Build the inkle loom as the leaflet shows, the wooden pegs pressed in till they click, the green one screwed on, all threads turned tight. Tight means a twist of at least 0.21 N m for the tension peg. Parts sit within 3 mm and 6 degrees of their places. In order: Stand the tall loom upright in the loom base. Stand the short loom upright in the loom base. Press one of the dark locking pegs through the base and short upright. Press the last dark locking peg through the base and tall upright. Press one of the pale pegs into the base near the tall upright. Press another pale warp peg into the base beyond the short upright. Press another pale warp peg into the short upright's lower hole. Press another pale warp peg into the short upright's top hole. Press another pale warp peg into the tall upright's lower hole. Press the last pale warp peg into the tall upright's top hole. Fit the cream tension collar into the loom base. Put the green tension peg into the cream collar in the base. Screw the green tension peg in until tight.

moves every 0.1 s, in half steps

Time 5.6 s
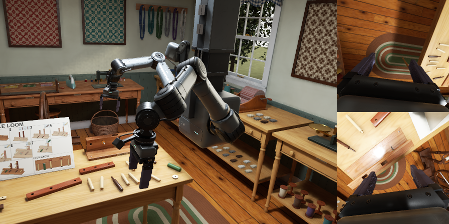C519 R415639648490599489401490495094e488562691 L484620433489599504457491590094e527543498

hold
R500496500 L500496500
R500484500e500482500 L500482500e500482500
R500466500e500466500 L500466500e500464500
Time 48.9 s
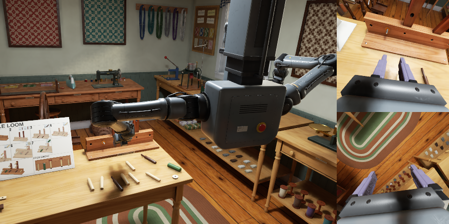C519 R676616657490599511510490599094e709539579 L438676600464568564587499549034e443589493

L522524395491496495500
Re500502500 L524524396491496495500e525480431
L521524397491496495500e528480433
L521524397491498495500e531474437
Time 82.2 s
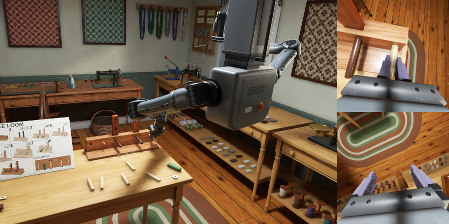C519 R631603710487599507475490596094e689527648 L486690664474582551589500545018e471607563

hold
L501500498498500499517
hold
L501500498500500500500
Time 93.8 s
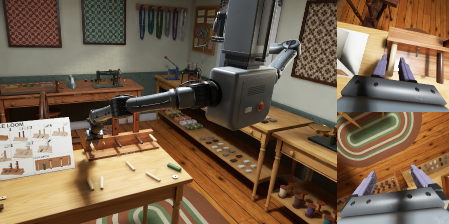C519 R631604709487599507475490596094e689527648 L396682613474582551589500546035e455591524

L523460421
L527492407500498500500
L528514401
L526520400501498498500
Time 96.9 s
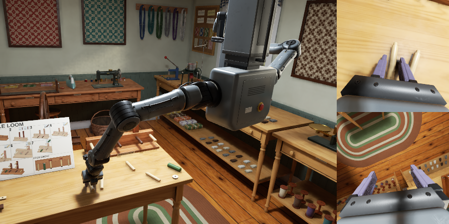C519 R631604709487599507475490596094e689527647 L412705543474582551588499547035e466586481

hold
hold
hold
hold
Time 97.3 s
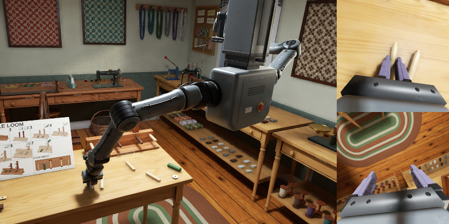C519 R631604709487599507475490596094e689527647 L412705543474582551588499547018e466586481

hold
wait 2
L501478503
L503454511
L510444540
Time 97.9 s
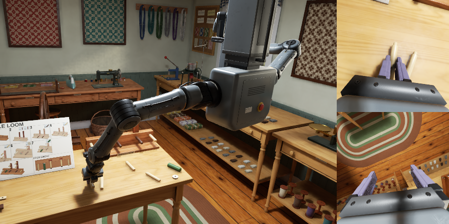C519 R631604709487599507475490596094e689527647 L412700544474582551588499547018e467583479

L518448574
L525458594
L526466597
L527468600e479502534
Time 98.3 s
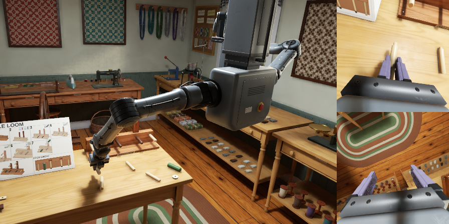C519 R631604709487599507475490596094e689527647 L417691562474582551588499547018e466582480

L526468602
L526468602
L528472598500502500500
L527470600
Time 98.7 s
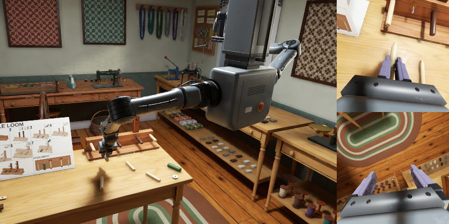C519 R631604709487599507475490596094e689527648 L423684584474582551589499546018e461583490

L526468602
L527468600
L527470600
L527470600
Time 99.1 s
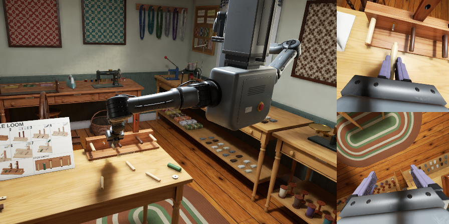C519 R631604709487599507475490596094e689527648 L429677607474582551589499546018e457585504

L525470599
L520472596
L514474590e493498581
L502484570e497496567
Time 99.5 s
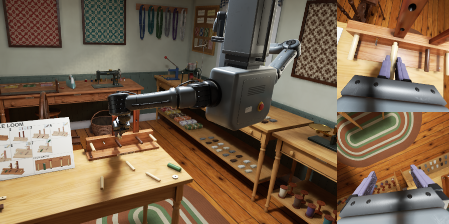C519 R631603709487599507475490596094e689527648 L433671628474582551589499546018e454586522

L490494547499502502500
L492500523
hold
hold
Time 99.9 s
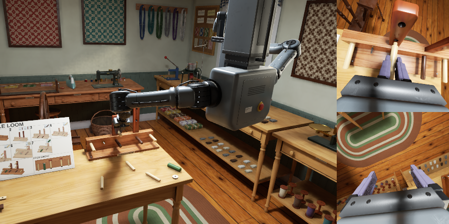C519 R631604709487599507475490596094e689527648 L432670634474582551589500545018e454586528

hold
L500500500
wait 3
L497500505500498500500
L497500510
L496500511
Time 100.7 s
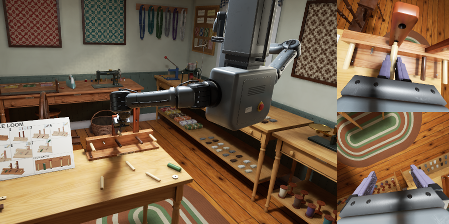C519 R631604709487599507475490596094e689527648 L432670635474582551589500546018e454586530

L493500512
L492496514502500501500
L491496516
L490494517503500502500
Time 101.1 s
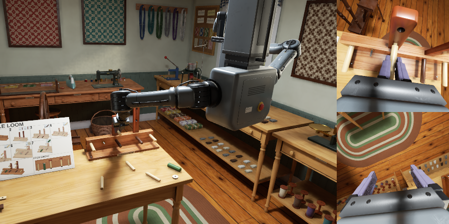C519 R631604709487599507475490596094e689527648 L431670638474582551589500546018e455587532

L489492519
L488490521506498501500
L488490521
L489490519507500504500
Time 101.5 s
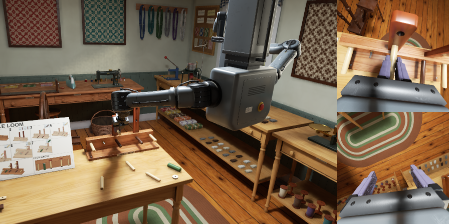C519 R631604709487599507475490596094e689527648 L430670639474582551589499546018e455587534

L490490517
L494494510503498502500
L499498502502498501500
L502500497502500501500
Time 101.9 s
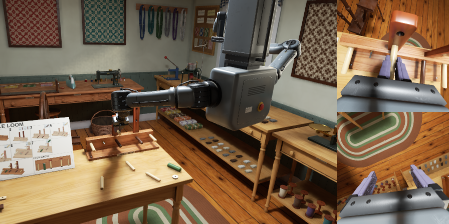C519 R631604709487599507475490596094e689527648 L430670639474582551589500546018e455587534

L504502493500500500500
hold
hold
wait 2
L501500498500500500517
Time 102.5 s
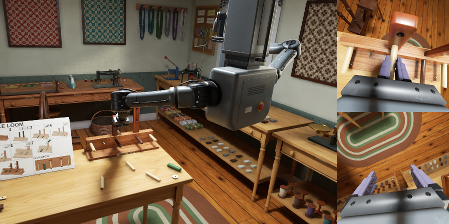C519 R631603709487599507475490596094e689527648 L430670639474582551589500546018e455587533

L499500502
hold
hold
hold
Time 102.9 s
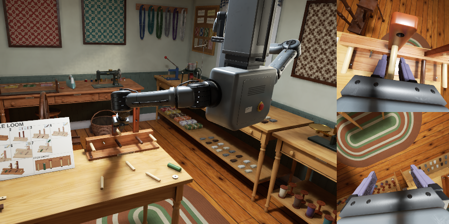C519 R631604709487599507475490596094e689527648 L430670639474582551589500546035e455587533

hold
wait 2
L502482492
L507462483
L510444466
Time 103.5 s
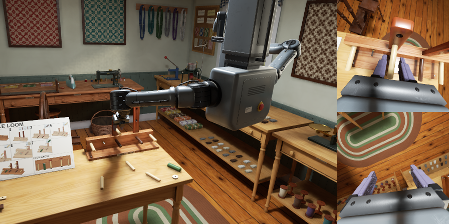C519 R631604709487599507475490596094e689527648 L431664636474582551589500546035e454585530

L512438450500502500500
L508468429500504500500
L502506411500506500500
L499530403498506499500
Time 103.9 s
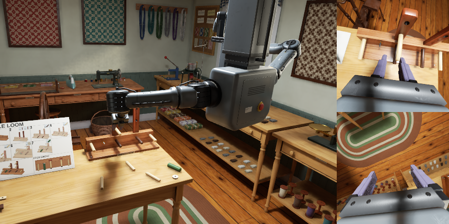C519 R631604709487599507475490596094e689527648 L432660619475582552590500544035e454581514

L497536404500506500500
L498538405500508500500
L497538402500508500500
L496536406501506498500
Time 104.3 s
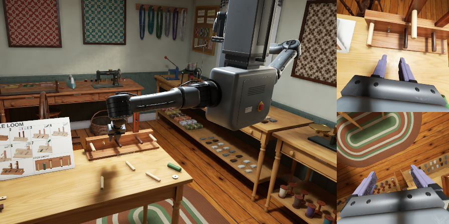C519 R631604709487599507475490596094e689527648 L432668598478582553592500539035e459581495

L497538404500506500500
L498538405500506500500
L496538406500506500500
L496536406500508500500
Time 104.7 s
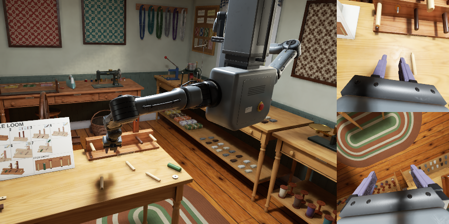C519 R631604709487599507475490596094e689527648 L431676577480582554594500534035e465579481

L497536404500508500500
L497538404500506500500
L496538406500506500500
L497536407500506500500
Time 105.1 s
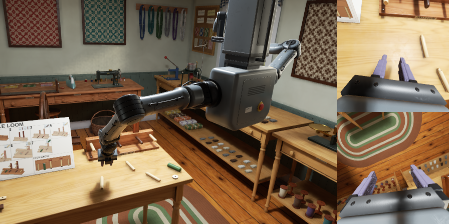C519 R631604709487599507475490596094e689527648 L430685555483582555596500529035e471576472

L496534413500506500500
L497528432500504500500
L498518455
L500508479500502500500
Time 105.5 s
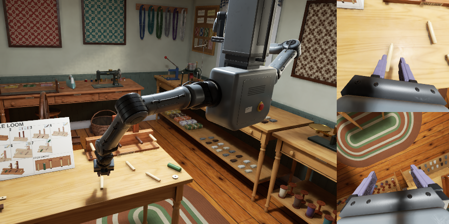C519 R631604709487599507475490596094e689527648 L429690542485582555596500527035e474574469

L499502493
hold
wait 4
L499500497
hold
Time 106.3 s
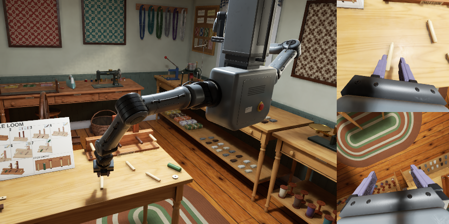C519 R631604709487599507475490596094e689527648 L429690542485582555597500526035e474574469

L499500497
hold
hold
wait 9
L495516504500502500500
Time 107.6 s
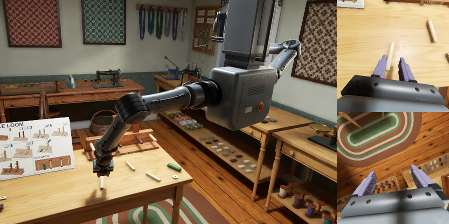C519 R631604709487599507475490596094e689527648 L429690542485582555597500526035e474574469

L491534509
L488554516501504498500
L487566520501504498500
L488554521
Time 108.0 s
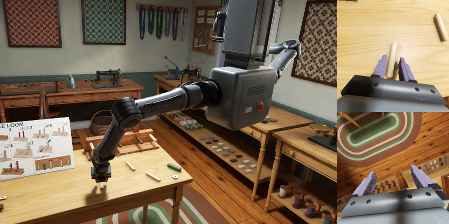C519 R631604709487599507475490596094e689527648 L426702545487582556597499523035e468581476

L493534517
L495516509
hold
hold
